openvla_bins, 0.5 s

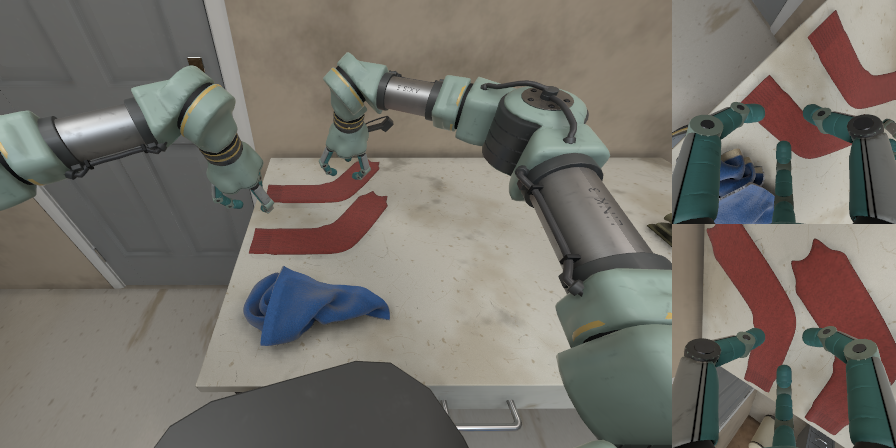R 24 -139 700, 0 41 91, -19 89 -41, 45, tips 0 -31 147, 27 15 147, -27 15 146. L -168 -53 581, 4 40 91, 15 -91 39, 46, tips 0 31 147, 27 -15 146, -26 -15 146. Base. Head -15 42. Camera 1271, 0 -74 -67

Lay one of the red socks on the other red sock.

143 112 170 159 108 101 82 128 128 128 128 128 128 128 128 128 134 107 184 154 127 120 83 128 128 128 128 128 128 128 128 128 128 128 128 128 128
